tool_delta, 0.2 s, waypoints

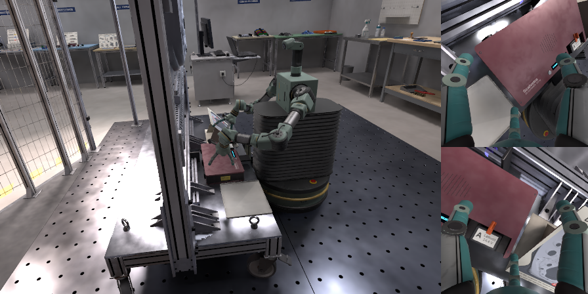R -21 796 1868, -58 79 -20, -17 12 98, 142, tips 0 -82 147, 71 41 147, -71 40 147. L -33 789 1444, -16 85 50, -5 -51 86, 142, tips 0 82 146, 71 -41 147, -71 -41 147. Base. Camera 1306, -2 44 90, 100 4 0

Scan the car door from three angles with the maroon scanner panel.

R479508511487516496500t500500500i499500499m500500500 L500500500t500500500i500500500m500500500 B500500500
